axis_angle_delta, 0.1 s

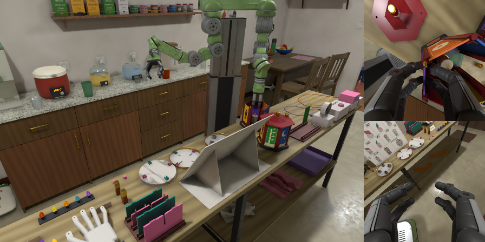R 290 -610 284, 70 -6 -71, -23 -96 -15, 45, tips 18 -30 147, 18 30 147, -18 30 147, -18 -30 147. L 482 21 121, -1 2 -100, 90 -43 -1, 0, tips 18 7 147, 18 -7 147, -18 -6 147, -18 8 146. Base. Camera 1762 -648 709, -88 13 -46, 15 99 0

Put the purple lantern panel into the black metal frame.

right position: 0.0 0.0 0.0; gripper: 4.5; thumb: 0.0 -0.1 0.0; index: 0.0 0.0 0.0; middle: 0.0 0.0 0.0; ring: 0.0 0.0 0.0
left position: 0.0 -0.1 0.0; gripper: 0.3; thumb: 0.0 0.3 -0.1; index: 0.0 -0.3 0.0; middle: 0.0 -0.3 -0.1; ring: 0.0 0.3 -0.1
base: 0.0 0.0 0.0
